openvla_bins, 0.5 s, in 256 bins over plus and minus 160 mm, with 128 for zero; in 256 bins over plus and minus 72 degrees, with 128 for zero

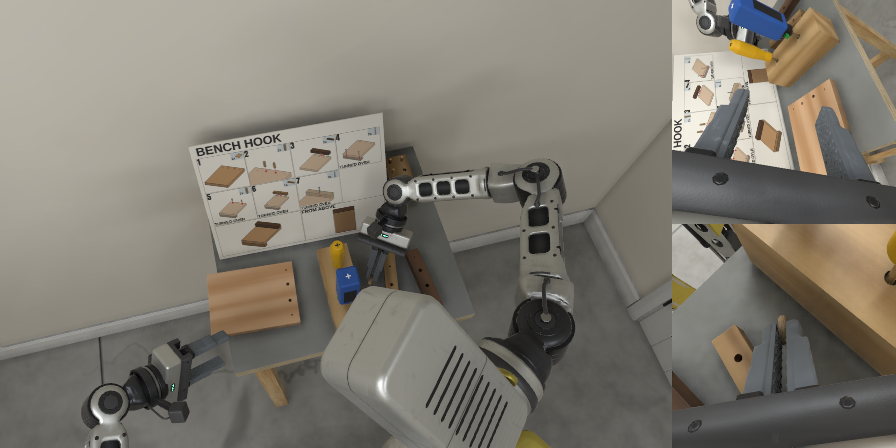R 84 114 1287, -26 90 36, -93 -33 15, 6. L -210 226 1006, 69 -27 67, -23 80 56, 57. Base. Camera 1253, 0 -44 -90

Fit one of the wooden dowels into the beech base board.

161 79 128 159 108 97 0 128 128 128 128 128 128 132 128 128 128
